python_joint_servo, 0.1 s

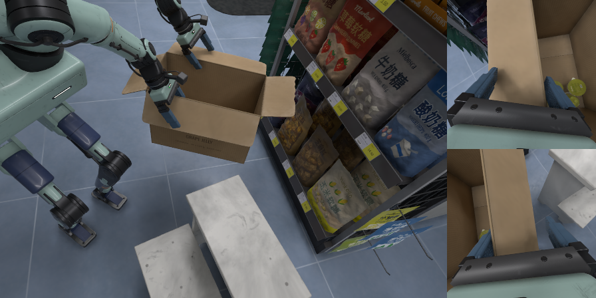R joints -46 76 14 85 84 -47 107, 263 288 597, 46 14 -87, 34 -94 3, 94. L joints 113 49 63 115 30 -12 61, 179 575 617, 54 23 -81, 7 -97 -23, 94. Torso joints 193. Camera 620 -229 1259, -20 57 -80, 86 48 13
right.servo_j([-0.801, 1.322, 0.245, 1.489, 1.460, -0.812, 1.867])
right.gripper.move(0.094)
left.servo_j([1.978, 0.854, 1.095, 2.015, 0.528, -0.206, 1.066])
left.gripper.move(0.094)
torso.move(0.193)

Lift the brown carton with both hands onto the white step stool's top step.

right.servo_j([-0.784, 1.183, 0.286, 1.546, 1.574, -0.883, 1.799])
left.servo_j([1.951, 0.635, 1.096, 2.006, 0.620, -0.082, 1.096])
